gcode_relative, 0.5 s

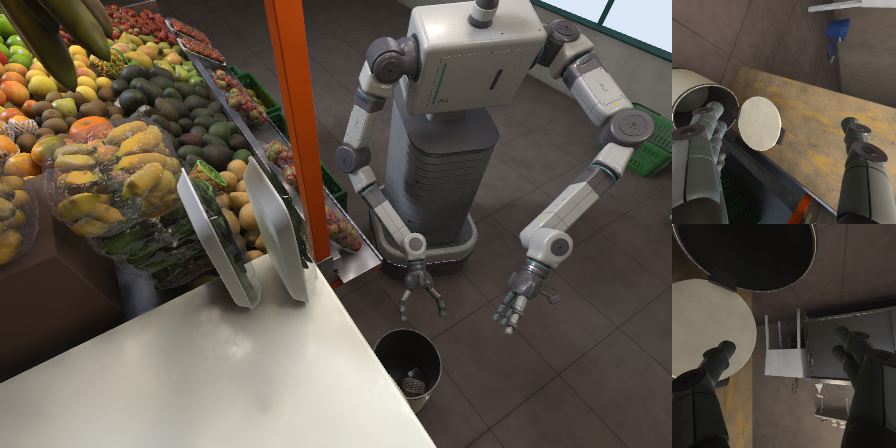R 636 -207 526, 86 -1 -52, 0 100 -1, 110, tips 0 -64 146, 12 63 147, -12 63 146. L 783 -65 751, 58 -55 -60, 51 -32 80, 126, tips 0 75 146, 12 -74 147, -12 -74 147. Camera 1115 -508 1674, -62 4 -79, 12 99 -4

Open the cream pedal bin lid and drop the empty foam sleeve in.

M2
